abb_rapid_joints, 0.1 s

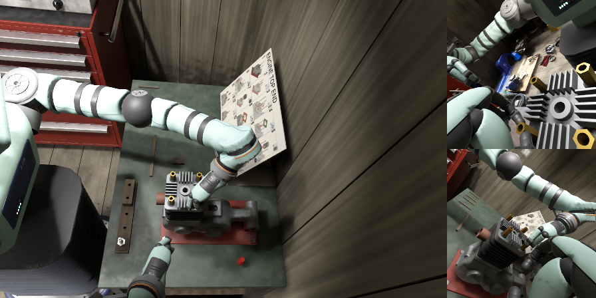R joints 70 80 -28 112 138 -78 5, 475 -185 1081, 8 20 -98, 36 91 21, 14, tips 14 20 91, 14 58 92, 6 36 62. L joints 107 16 -44 32 161 -137 -31, 554 -36 1044, -3 -4 -100, 67 74 -5, 3, tips 14 -27 90, 15 -49 92, 6 -37 53. Torso joints 179. Base. Camera 512 -331 1797, 12 51 -85, 99 -2 13
T_ROB_R: MoveAbsJ [70.3,80.2,-27.8,112.0,138.2,-78.4,5.2], vmax, fine, tool0;
T_ROB_R: g_MoveTo 14.2;
T_ROB_R: Set_thumb [14.0,20.4,90.8];
T_ROB_R: Set_index [14.5,58.2,91.8];
T_ROB_R: Set_middle [5.6,36.3,62.0];
T_ROB_L: MoveAbsJ [106.6,15.9,-44.3,32.4,161.1,-137.2,-31.1], vmax, fine, tool0;
T_ROB_L: g_MoveTo 3.1;
T_ROB_L: Set_thumb [14.3,-27.5,89.6];
T_ROB_L: Set_index [15.4,-49.0,91.9];
T_ROB_L: Set_middle [5.7,-37.3,53.0];
Set_torso [178.9];
Set_base [0.0,0.0,0.0];

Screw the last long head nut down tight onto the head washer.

T_ROB_R: MoveAbsJ [70.3,80.1,-27.9,112.0,138.1,-78.4,5.2], vmax, fine, tool0;
T_ROB_R: g_MoveTo 14.0;
T_ROB_R: Set_thumb [14.3,19.9,90.7];
T_ROB_R: Set_index [14.5,58.2,91.7];
T_ROB_R: Set_middle [5.6,36.2,62.0];
T_ROB_L: MoveAbsJ [106.6,16.1,-44.4,32.4,161.0,-137.1,-30.9], vmax, fine, tool0;
T_ROB_L: g_MoveTo 5.7;
T_ROB_L: Set_thumb [14.5,-25.2,89.9];
T_ROB_L: Set_index [16.8,-51.4,92.3];
T_ROB_L: Set_middle [5.7,-37.3,52.9];
